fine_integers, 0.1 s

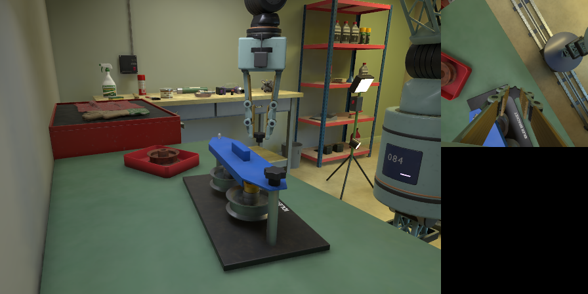R 659 -93 134, 0 0 -100, -77 64 0, 31. Camera 1119 573 314, -43 -86 -28, -89 45 0
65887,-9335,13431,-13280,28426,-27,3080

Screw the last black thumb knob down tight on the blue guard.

67515,-9351,15968,-18165,25676,57,0
